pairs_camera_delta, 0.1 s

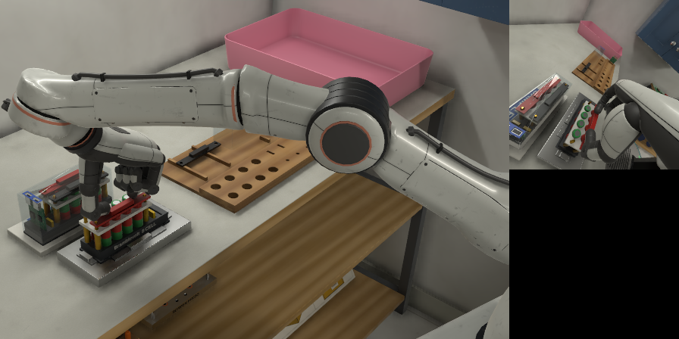R -226 63 1241, -3 84 54, 63 -40 66, 27, tips 24 33 155, 24 97 156, 9 65 89, -14 61 79, -31 60 72. Camera 1604, 4 -84 -54

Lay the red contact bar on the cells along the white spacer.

position x=+0 y=+2 z=+1 grip=-15 thumb thumb_x=+0 thumb_y=+6 thumb_z=-3 index index_x=+1 index_y=-6 index_z=-2 middle middle_x=+0 middle_y=+0 middle_z=+0 ring ring_x=-1 ring_y=+0 ring_z=+0 little little_x=+1 little_y=+0 little_z=+0
